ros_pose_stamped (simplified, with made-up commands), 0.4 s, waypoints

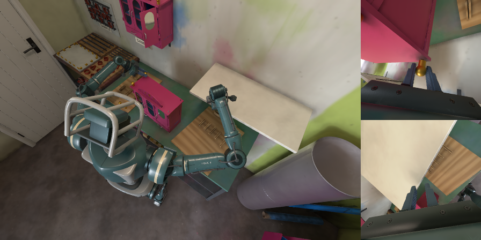R 473 -338 466, 42 0 -91, -82 -44 -37, 22. L 645 208 329, 36 -68 -64, 88 47 0, 25. Base. Camera -138 -344 1234, 48 16 -86, 36 -93 3
right_pose: {position: {x: 0.4731, y: -0.3385, z: 0.4658}, orientation: {x: -0.830, y: 0.516, z: -0.179, w: 0.114}}
right_gripper: {position: 0.0223}
left_pose: {position: {x: 0.6455, y: 0.2085, z: 0.3290}, orientation: {x: 0.464, y: 0.777, z: -0.220, w: 0.365}}
left_gripper: {position: 0.0254}
base: {forward: 0.0000, left: 0.0000, turn_left: 0.000}

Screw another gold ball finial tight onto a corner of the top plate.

right_pose: {position: {x: 0.4733, y: -0.3384, z: 0.4658}, orientation: {x: -0.830, y: 0.516, z: -0.179, w: 0.114}}
left_pose: {position: {x: 0.6463, y: 0.2086, z: 0.3271}, orientation: {x: 0.543, y: 0.725, z: -0.255, w: 0.339}}
left_gripper: {position: 0.0219}
base: {forward: 0.0001, left: 0.0001, turn_left: 0.000}
